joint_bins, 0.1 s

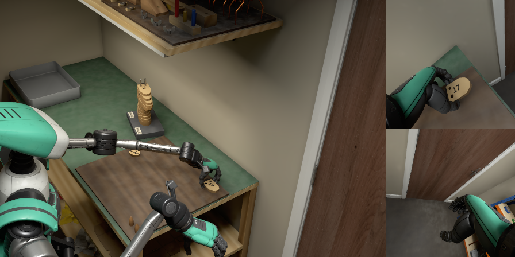R joints 81 69 -40 106 -114 96 -142, 523 -362 278, 1 0 -100, 98 -21 1, 61, tips 15 9 124, 21 85 126, 4 85 125, -12 86 122, -28 88 109. L joints 77 22 -65 56 34 -68 55, 725 188 24, 2 1 -100, -94 -34 -2, 47, tips 15 -14 124, 24 -76 126, 7 -76 126, -10 -41 66, -21 -39 59. Torso joints 226. Base. Camera 246 -1153 1248, 24 80 -56, 96 -26 3

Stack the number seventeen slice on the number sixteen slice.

128 128 128 128 128 128 128 165 128 128 128 128 128 128 128 128 128 128 128 128 128 128 128 128 128 128 128 128 128 128 82 129 121 126 127 131 127 127 130 127 128 128 126 128 128 128 128 128 128 128
